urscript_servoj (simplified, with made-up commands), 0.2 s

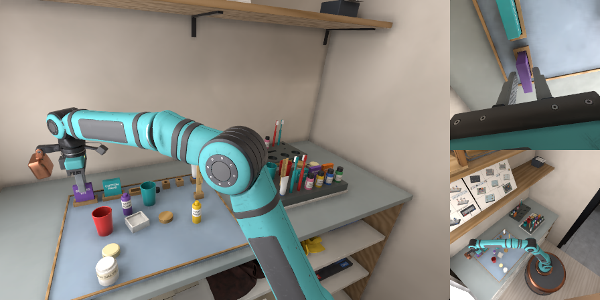R joints -39 26 72 0 82 -50, 726 531 80, 0 0 -100, -100 2 0, 28. Camera -88 405 557, 81 -41 -42, -43 -90 5
servoj([-0.6738, 0.4482, 1.2542, -0.0020, 1.4368, -0.8806])
rq_move(191)

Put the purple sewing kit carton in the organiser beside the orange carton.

servoj([-0.6739, 0.4475, 1.2749, -0.0019, 1.4164, -0.8809])
